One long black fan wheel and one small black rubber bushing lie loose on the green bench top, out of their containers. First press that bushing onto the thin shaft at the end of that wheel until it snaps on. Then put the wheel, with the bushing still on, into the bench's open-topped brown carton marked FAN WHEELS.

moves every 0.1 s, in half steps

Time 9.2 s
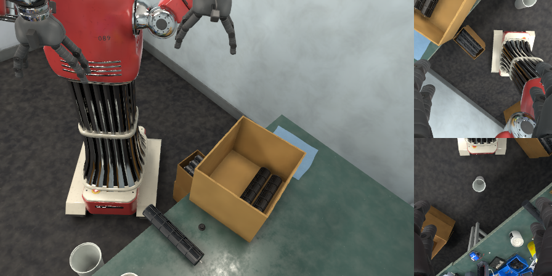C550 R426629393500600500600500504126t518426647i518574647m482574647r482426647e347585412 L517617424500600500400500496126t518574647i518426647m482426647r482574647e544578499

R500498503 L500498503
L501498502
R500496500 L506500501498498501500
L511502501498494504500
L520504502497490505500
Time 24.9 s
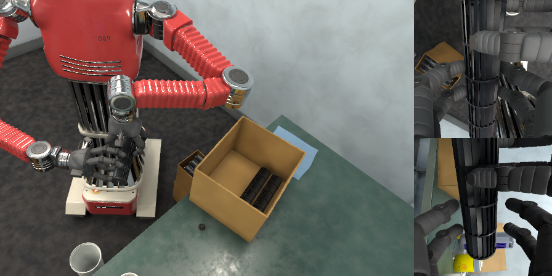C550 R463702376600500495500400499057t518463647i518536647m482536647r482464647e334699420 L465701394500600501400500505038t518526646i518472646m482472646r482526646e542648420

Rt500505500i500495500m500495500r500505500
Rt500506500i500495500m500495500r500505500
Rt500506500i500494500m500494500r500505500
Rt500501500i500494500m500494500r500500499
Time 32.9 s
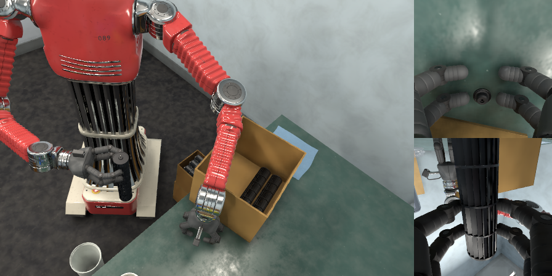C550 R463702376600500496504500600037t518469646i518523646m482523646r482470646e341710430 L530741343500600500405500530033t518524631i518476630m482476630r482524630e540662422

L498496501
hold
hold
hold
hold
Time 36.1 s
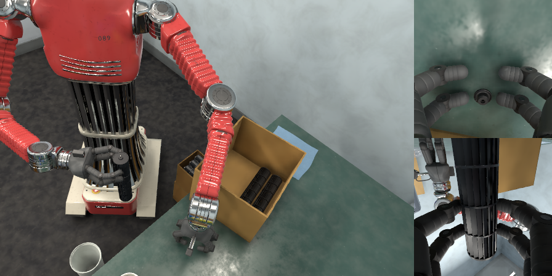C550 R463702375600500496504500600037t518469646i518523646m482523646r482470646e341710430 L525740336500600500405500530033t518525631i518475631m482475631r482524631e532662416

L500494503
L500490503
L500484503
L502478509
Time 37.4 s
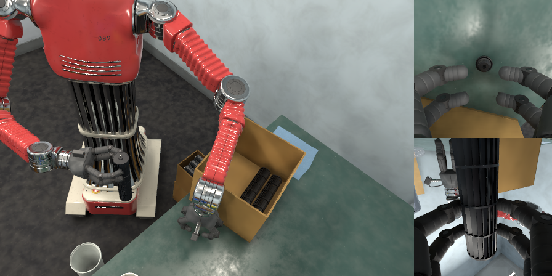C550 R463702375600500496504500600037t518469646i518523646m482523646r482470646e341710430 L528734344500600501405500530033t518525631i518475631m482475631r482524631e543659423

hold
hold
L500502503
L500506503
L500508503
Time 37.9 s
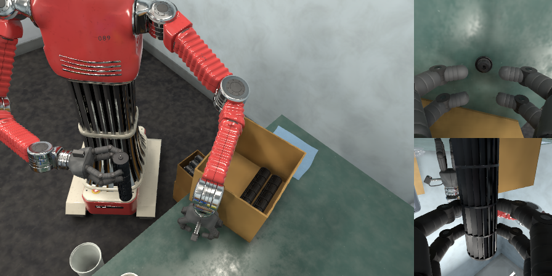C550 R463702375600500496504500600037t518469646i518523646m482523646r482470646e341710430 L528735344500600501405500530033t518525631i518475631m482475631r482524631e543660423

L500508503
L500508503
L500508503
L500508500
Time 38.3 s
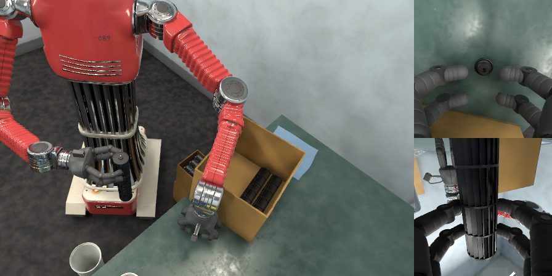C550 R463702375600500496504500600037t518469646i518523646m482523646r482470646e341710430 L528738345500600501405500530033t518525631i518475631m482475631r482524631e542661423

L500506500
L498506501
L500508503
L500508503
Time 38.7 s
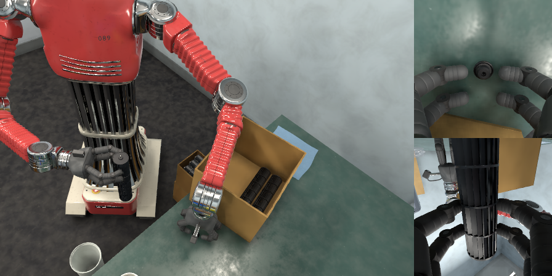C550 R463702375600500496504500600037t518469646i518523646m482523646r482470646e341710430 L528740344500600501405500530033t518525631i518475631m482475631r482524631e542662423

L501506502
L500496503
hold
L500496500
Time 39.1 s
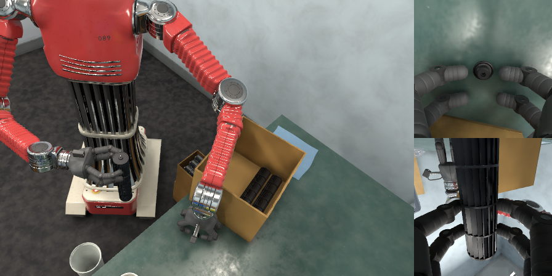C550 R463702375600500496504500600037t518469646i518523646m482523646r482470646e341710430 L528740345500600500405500530033t518525631i518475630m482475630r482524630e542662423

hold
hold
hold
Lt500498500i500501500m500501500r500499500
Lt500494500i500504500m500504500r500496500
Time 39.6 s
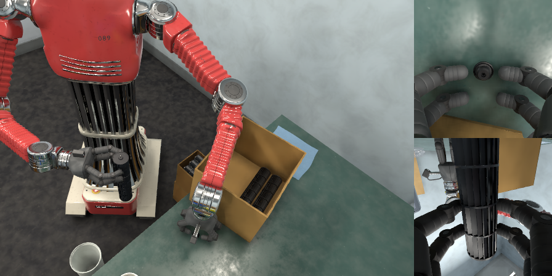C550 R463702375600500496504500600037t518469646i518523646m482523646r482470646e341710430 L528740345500600501405500530032t518523631i518476630m482476630r482524630e542662423

Li500505500m500505500r500495500
Li500505500m500505500r500495500
Lt500498500i500505500m500505500r500495500
Li500505500m500505500r500495500
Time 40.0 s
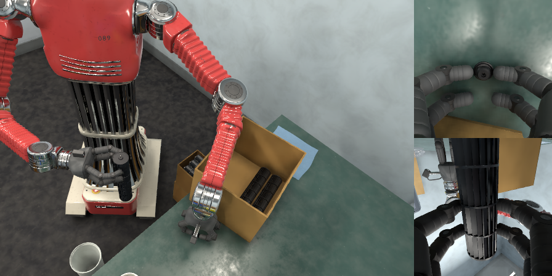C550 R463702375600500496504500600037t518469646i518523646m482523646r482470646e341710430 L528740345500600501405500530021t518518631i518482630m482482630r482518630e541662423

Lt500498500i500505500m500505500r500495500
Lt500497500i500505500m500505500r500495500
L501498502t500499500i500500501m500505500r500495500
Lt500501499i500500499m500505500r500495500
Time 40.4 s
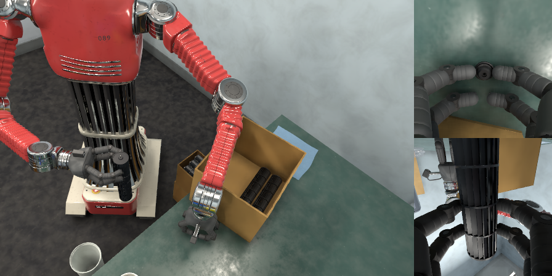C550 R463702375600500496504500600037t518469646i518523646m482523646r482470646e341710430 L528740344500600500405500530018t518518631i518484631m482488630r482512630e542662423

Li500500499m500505500r500495500
Lm500505500r500495500
L498498501m500505500r500495500
L498500501t500498500m500502500r500498500
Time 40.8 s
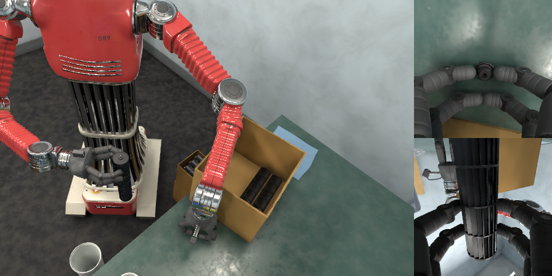C550 R463702375600500496504500600037t518469646i518523646m482523646r482470646e341710430 L528741344500600500405500530018t518518630i518484630m482493631r482507631e541662423

Lt500496499i500504498m500502498r500498498
Lt500495499i500506498m500504497r500496497
L501498502
Lt500495499i500507498m500504498r500496498
hold
Lt500495498
hold
L500498500
L501496502
L501492502
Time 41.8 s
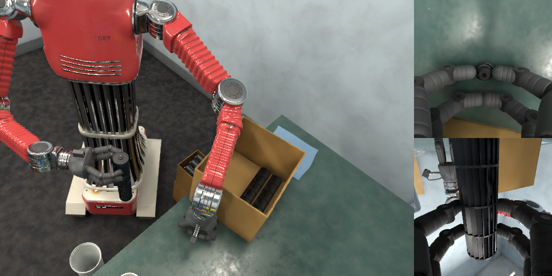C550 R463702375600500496504500600037t518469646i518523646m482523646r482470646e341710430 L528740344500600500405500530017t518517631i518484631m482494629r482506629e541662423

L501482502
L498470501
L495452504
L491434507
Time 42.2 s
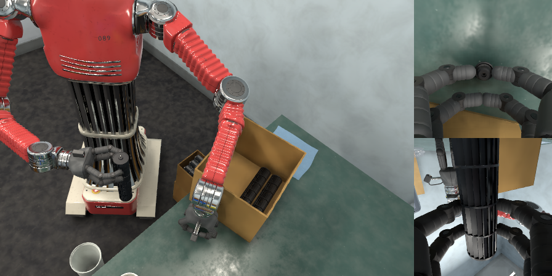C550 R463702375600500496504500600037t518469646i518523646m482523646r482470646e341710430 L528735345500600500405500530017t518517631i518484631m482494629r482506629e543659424

L480420513
L465412520
L454412526500500500500
Rm501459478r501542481 L447412529
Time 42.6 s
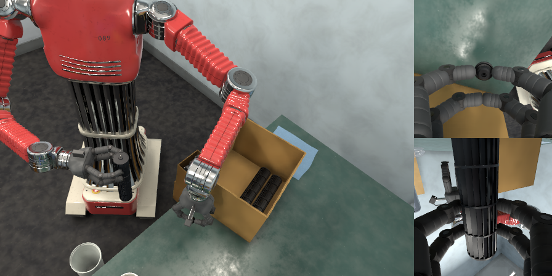C550 R463702375600500496504500600037t518469646i518523646m482523646r482470646e341710430 L521717348501600500405501530017t518517631i518484631m482494629r482506629e547652426

L445414533
L440416534
L436420535
L433426538
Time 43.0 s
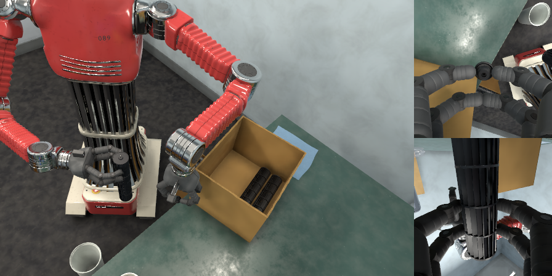C550 R463702375600500496504500600037t518469646i518523646m482523646r482470646e341710430 L508699355501600499405501530017t518517631i518484631m482494629r482506629e549647427

L430428540500500500500
L430428540
L430430540
L429436539
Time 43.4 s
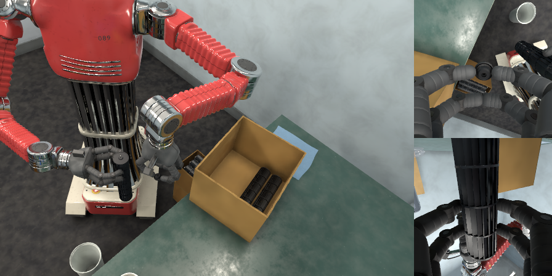C550 R463702375600500496504500600037t518469646i518523646m482523646r482470646e341710430 L493684364501600499405501530017t518517631i518484631m482494629r482506629e546641424

L427448540e477464477
L428466542e481458482
L425480544e475472479
L427494543e474492477
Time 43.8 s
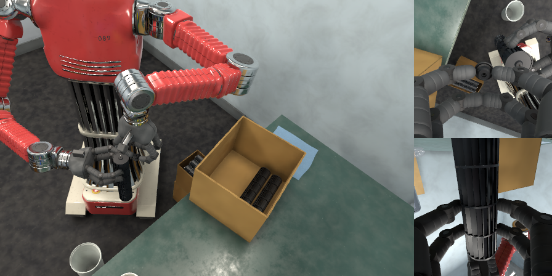C550 R463702376600500496504500600037t518469646i518523646m482523646r482470646e341710430 L477676373501600499405501530017t518517631i518484631m482494629r482506629e542634419

L436506535500500500500e475498479
L451514529
L471520518
L489524509
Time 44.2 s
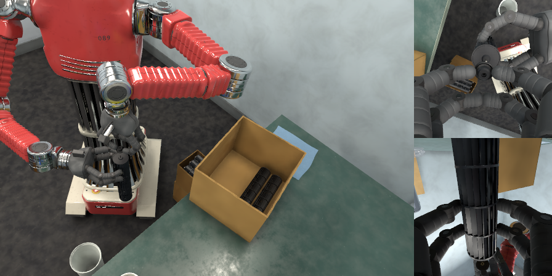C550 R463702375600500496504500600037t518469646i518523646m482523646r482470646e341710430 L466680379502600499405502530017t518517631i518484631m482494629r482506629e537635416

L497520502
L498514501
L500506503
hold
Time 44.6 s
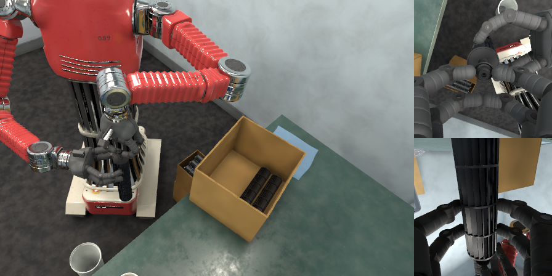C550 R463702375600500496504500600037t518469646i518523646m482523646r482470646e341710430 L466683379501600499405501530017t518517631i518484631m482494629r482506629e537637416

hold
hold
L500500500
L500504500
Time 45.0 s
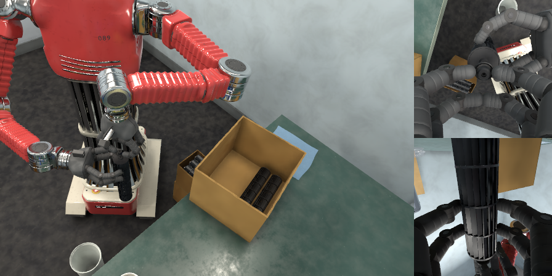C550 R463702375600500496504500600037t518469646i518523646m482523646r482470646e341710430 L466684379501600499405501530017t518517631i518484631m482494629r482506629e537637416

L500506500
L500508500
L500508500
L500506503
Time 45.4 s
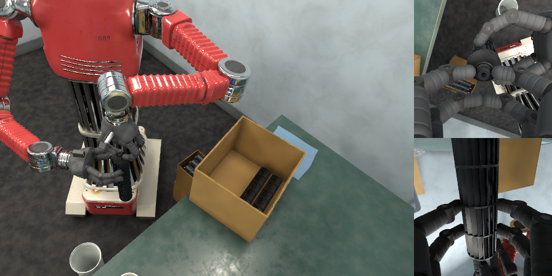C550 R463702375600500496504500600037t518469646i518523646m482523646r482470646e341710430 L466686378501600499405501530017t518517631i518484632m482494629r482506629e537638416

L500502503
L500500503
L500500500
hold
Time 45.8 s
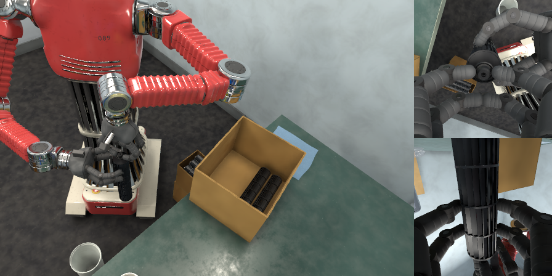C550 R463702375600500496504500600037t518469646i518523646m482523646r482470646e341710430 L466687378501600499405501530017t518517631i518484632m482494629r482506629e537639416

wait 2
L500498503t500494497i500511494m500507497r500493497
L500502503t500491495i500515491m500510494r500490494
L500504503m500511494r500490494
L500506503t500489495i500516491m500512493r500488493
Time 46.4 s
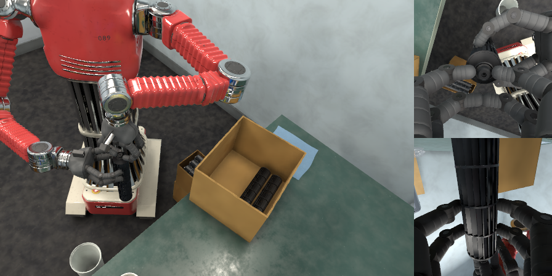C550 R463702375600500496504500600037t518469646i518523646m482523646r482470646e341710430 L466688378501600499405501530017t518517631i518484631m482494630r482506630e537639416

L500506503
L500504500
L501506502
L500508503
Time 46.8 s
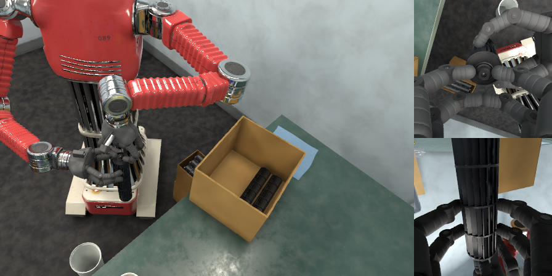C550 R463702375600500496504500600037t518469646i518523646m482523646r482470646e341710430 L466689378501600499405501530017t518517631i518484631m482494630r482506630e538640416

L500510503
L501512502
L501514502
R500496503500500500500 L500496503500500500500
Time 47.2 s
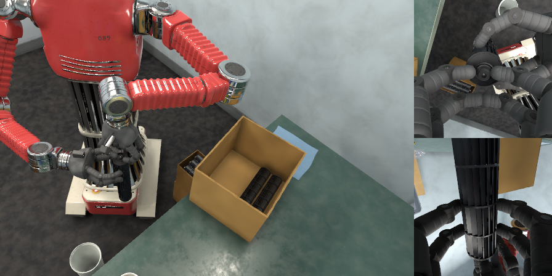C550 R463703375600501496504499600037t519469646i518523646m482523646r482470646e341710430 L466690378501600498405501530014t518515630i518485630m482494630r482506630e538640416

L500494503t500492497i500514494m500511494r500489494
R498498501 L501498502502500499500t500495498i500509496m500507496r500493496
Lt500497499i500508497m500505498r500495498
hold
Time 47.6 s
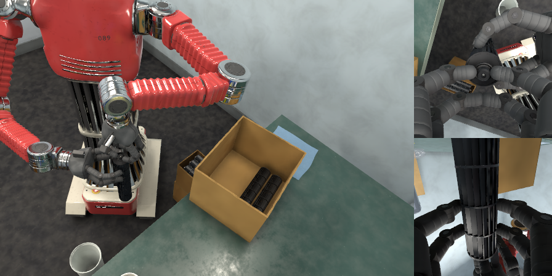C550 R463702375600500496504499600037t518469646i518523646m482523646r482470646e341710430 L466689378501600499405501530015t518515631i518485631m482494630r482506630e538640416

hold
Li500507496r500496497
Lt500498500i500503499m500502499r500498499
Lt500501500i500499500m500500499r500499500
Lm500499500r500501500
Lt500501500i500499500
L500498503t500501500i500499500m500499500r500501500
Lt500502500i500498500m500498500r500502500
Lt500506501i500494500m500494500r500506500
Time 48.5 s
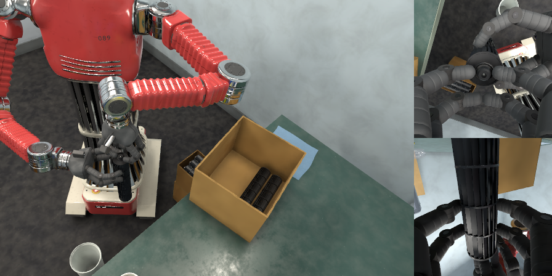C550 R463702375600501496504499600037t518469646i518523646m482523646r482470646e341710430 L466689378501600499405501530018t518517631i518483631m482492631r482507631e538640416

Lt500510500i500490500m500487500r500513500
Lt500509501m500486500r500515500
Li500495500
Lt500501500i500500499
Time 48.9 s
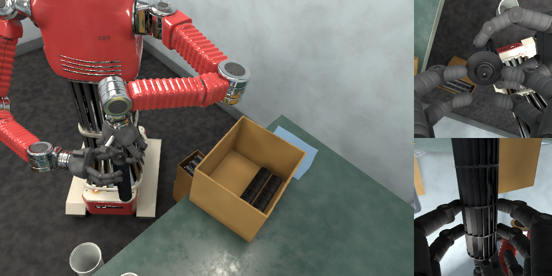C550 R463702375600500496504499600037t518469646i518523646m482523646r482470646e341710430 L466689378501600499405501530038t518527631i518474631m482478631r482522631e538640416

Lt500499500
Lt500498499i500502500
Lm500499500
L500492503t500502500i500497501m500496500r500504500
L500484503t500506501i500493500m500492500r500507500
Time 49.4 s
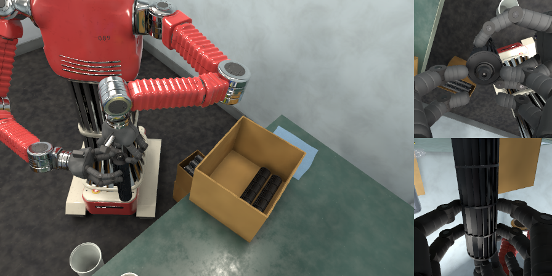C550 R463702375600500496504499600037t518469646i518523646m482523646r482470646e341710430 L466689378501600499405501530035t518526631i518476631m482476631r482524631e538640416

L498472501t500508504i500490503m500490503r500510503
Ri501460479m501459478r501542481 L498460501t500506503
Ri501460479m501459478r501542481 L500462503
Ri501460479m501459478r501542481 L501472502
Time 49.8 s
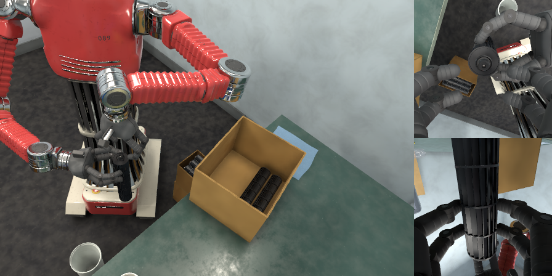C550 R463702375600500496504499600037t518469646i518523646m482523646r482470646e341710430 L466682379501600499405502530053t518534634i518466634m482466634r482534634e537637415

Ri501460479m501459478r501542481 L500484500
Ri501460479m501459478r501542481 L498492501
Ri501460479m501459478r501542481
Ri501460479m501459478r501542481
Ri501460479m501459478r501542481
Ri501460479m501459478r501542481 Lt500503503i500497503m500497503r500503503
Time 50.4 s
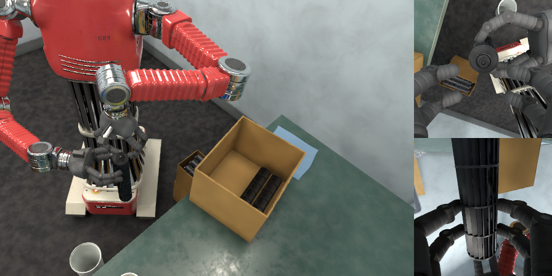C550 R463702375600500496504499600037t518469646i518523646m482523646r482470646e341710430 L465681378501600499405501530053t518534634i518465634m482466634r482534634e537636415

Ri501460479m501459478r501542481 Lt500511508i500487509m500487509r500513509
Ri501460479m501459478r501542481 Lt500527513i500473513m500473513r500527513
Ri501460479m501459478r501542481 Lt500530510i500469510m500468510r500532510
Ri501460479m501459478r501542481 Lt500522504i500475503m500474503r500525503
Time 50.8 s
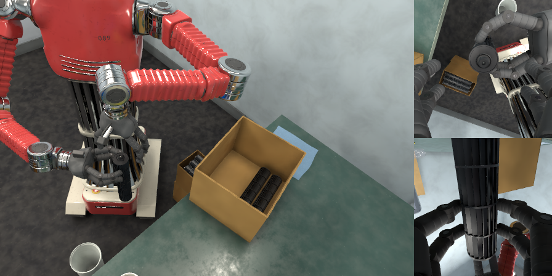C550 R463702375600500496504499600037t518469646i518523646m482523646r482470646e341710430 L465681378501600499405501530114t518564648i518434647m482434647r482566647e537636415

Ri501460479m501459478r501542481 Lt500514500
Ri501460479m501459478r501542481 Lt500507499r500505499
Ri501460479m501459478r501542481 Lt500504499i500498500r500502500
Ri501460479m501459478r501542481 Lt500499499i500501500m500501500r500499500
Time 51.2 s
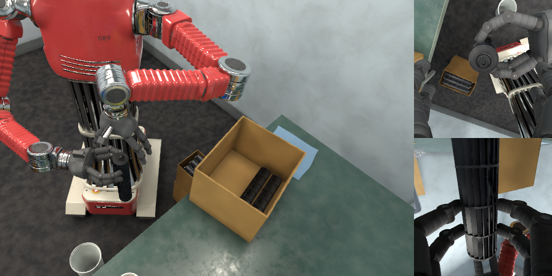C550 R463702375600500496504499600037t518469646i518523646m482523646r482470646e341710430 L465681378501600499405501530126t518573647i518426646m482426646r482574646e537636415

R501498502512500498500i501460479m501459478r501542481 L501496504500498500500t500492499i500505500m500505500r500494500
R501498502529500498500i501460479m501459478r501542481 L500496510500496500500t500489500i500509500m500508500r500491500
R500498503547500498500i501460479m501459478r501542481 L499498518500492500500t500489500i500510500m500510500r500490500
R498496501560500498500i501460479m501459478r501542481e486486486 L500498526501488502500t500492500i500510500m500510500r500490500
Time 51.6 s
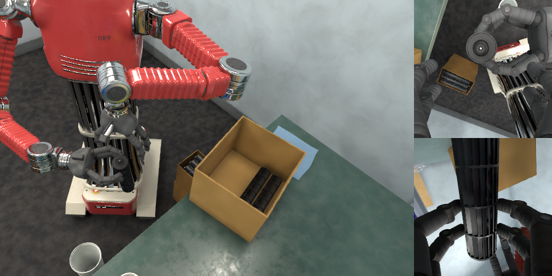C550 R463703375600500496504479598037t518469646i518523646m482523646r482470646e341710429 L466681380501600499404501527111t518562647i518435647m482435647r482565647e537636416

R498496501566500496500i501460479m501459478r501542481 L499498531501486502500t500494500i500510500m500510500r500490500
R498496501567500498500i501460479m501459478r501542481 L499498534500484500500t500495500i500511500m500511500r500489500
R501496502567500498500i501460479m501459478r501542481e488484484 L499496534500484500500t500495500i500511500m500511500r500489500
R501496502569500497500i501460479m501459478r501542481 L499496534501484502500t500494500i500512500m500511500r500489500
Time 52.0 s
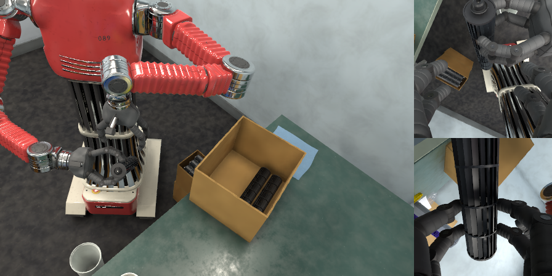C550 R463702375600500496503429571037t518469646i518523646m482523646r482470646e338707426 L465681388501600500401501515088t518554647i518450647m482449647r482550647e540636418

R498500501569500497500i501460479m501459478r501542481e489484486 L499504531501486502500t500493500i500511500m500511500r500489500
R498498501569500497500i501460479m501459478r501542481 L500514526503488500500t500493500i500505500m500505500r500495500
R500496500566500496500i501460479m501459478r501542481 L499532518502492499500t500492500i500504500m500505500r500496500
R501496502566500496500i501460479m501459478r501542481e490482485 L499550511500494500500t500499500m500502500
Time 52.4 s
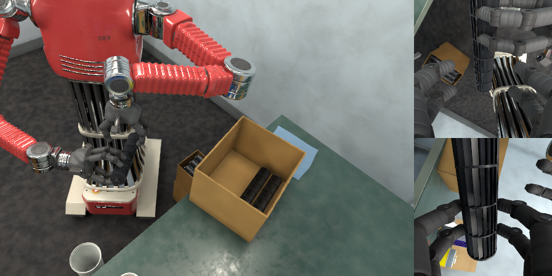C550 R463702375600500496501405532037t518469646i518523646m482523646r482470646e336703423 L465685392500600501400500507073t518546647i518457647m482457647r482543647e541638419

R500498503557500498500i501460479m501459478r501542481 L499558506t500494500i500516498m500516498r500484498
R498496501544500498500i501460479m501459478r501542481 L500560503t500502500i500501500m500501500r500499500
R500498503524500499500i501460479m501459478r501542481 L501552502t500498500
Ri501460479m501459478r501542481 L501544502t500496500i500494501m500495501r500505501
